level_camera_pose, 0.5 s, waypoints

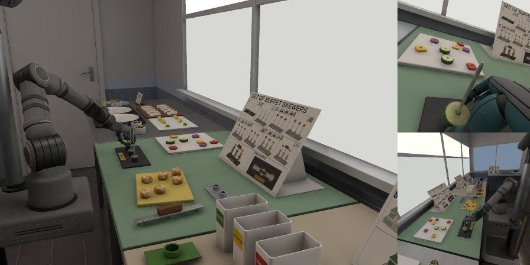R -316 428 1490, 7 91 42, 98 0 -18, 26, tips 13 13 105, 13 66 105, 5 37 57. Base. Camera 473, 0 25 97, 100 1 0
R421607622507591542598500482026t500500500i500500500m500500500 B500500500

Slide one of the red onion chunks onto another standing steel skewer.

R421607623507591542598501482031t500498500i500503500m500500505
